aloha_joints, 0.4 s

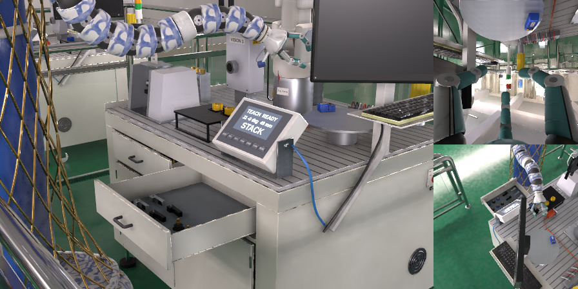R joints -25 10 -2 21 -10 -18 -53, 905 160 494, 81 27 -51, -4 91 42, 59, tips 0 -44 146, 29 17 145, -30 17 145. Torso joints 820. Camera 916 -1732 804, -15 94 -32, 99 16 -1
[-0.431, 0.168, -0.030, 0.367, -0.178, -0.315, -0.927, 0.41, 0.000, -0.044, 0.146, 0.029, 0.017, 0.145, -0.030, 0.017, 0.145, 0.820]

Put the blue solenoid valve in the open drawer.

[-0.467, 0.268, -0.057, 0.261, -0.297, -0.311, -0.756, 0.44, 0.000, -0.039, 0.147, 0.034, 0.020, 0.147, -0.034, 0.019, 0.147, 0.820]
